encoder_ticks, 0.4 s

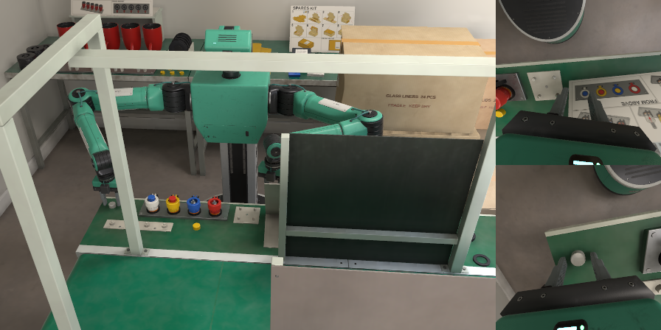R joints 92 84 -107 117 -97 76 -146, 446 -462 21, 0 0 -100, 0 100 0, 48. L joints 99 52 -100 129 -88 84 -119, 441 202 113, 0 0 -100, 25 97 0, 40. Torso joints 485. Base. Camera 1988 273 1293, -82 -9 -56, -10 100 -2
3095,2999,827,3378,941,2914,387,48,3171,2644,906,3512,1043,3003,696,40,485,0,0,2048

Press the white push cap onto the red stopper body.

3091,2998,825,3380,933,2909,391,8,3171,2644,906,3512,1043,3003,696,40,485,0,0,2048
